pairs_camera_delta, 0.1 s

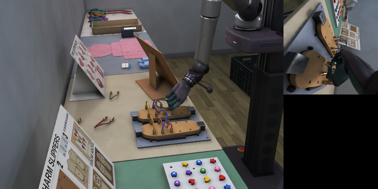R 123 61 1370, -64 62 45, -22 42 -88, 1, tips 18 35 107, 19 57 108, 6 45 62, -10 43 56, -22 42 51. Base. Camera 689, -4 -91 -42

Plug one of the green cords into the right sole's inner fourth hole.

position x=+2 y=+2 z=-6 rotation rx=+2.8 ry=-4.3 rz=+8.7 grip=-1 thumb thumb_x=+1 thumb_y=+8 thumb_z=-4 index index_x=+2 index_y=-7 index_z=-3 middle middle_x=+0 middle_y=+0 middle_z=+0 ring ring_x=-1 ring_y=+0 ring_z=+0 little little_x=+1 little_y=-1 little_z=+1 | base forward=+0 left=+0 turn_left=+0.0
